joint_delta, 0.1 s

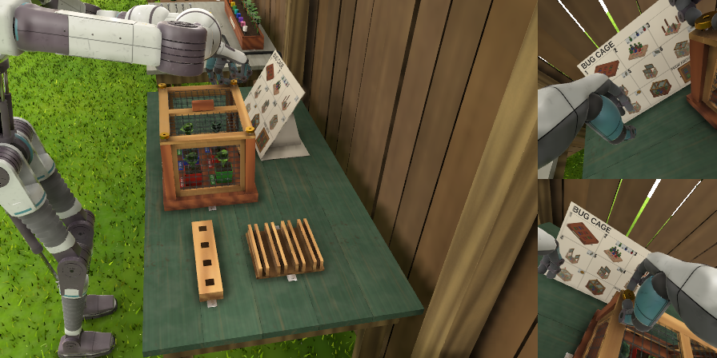R joints 91 13 -100 98 42 -78 95, 665 173 251, 3 3 -100, 100 -1 3, 11, tips 24 35 133, 27 78 135, 9 55 81. L joints 28 57 -28 110 39 -65 35, 641 374 176, 1 0 -100, -100 0 -1, 34, tips 21 -31 153, 34 -85 155, 9 -85 155. Torso joints 564. Base. Camera 456 -1369 939, 18 80 -58, 98 -20 3

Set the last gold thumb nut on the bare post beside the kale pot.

R500500500501500500500501t500499500i500501500m500500501 L500500500500500500500501t500500500m500500500
